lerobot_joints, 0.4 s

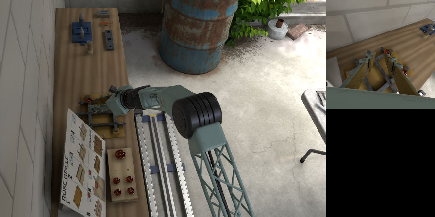R joints -15 58 78 88 25 66, 1095 430 831, 49 57 -67, 77 -64 2, 43. Torso joints 31. Base. Camera -32 452 2185, 61 -20 -77, -17 -98 11
{"j1.pos": -14.9, "j2.pos": 57.9, "j3.pos": 78.4, "j4.pos": 88.0, "j5.pos": 25.0, "j6.pos": 66.4, "grip.pos": 25, "t1.pos": 30.9, "forward.pos": 0.0, "left.pos": 0.0, "turn_left.pos": 0.0}

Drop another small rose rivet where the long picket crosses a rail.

{"j1.pos": -13.4, "j2.pos": 51.9, "j3.pos": 93.4, "j4.pos": 98.2, "j5.pos": 28.0, "j6.pos": 51.0, "grip.pos": 25, "t1.pos": 30.8, "forward.pos": 0.0, "left.pos": 0.0, "turn_left.pos": 0.0}
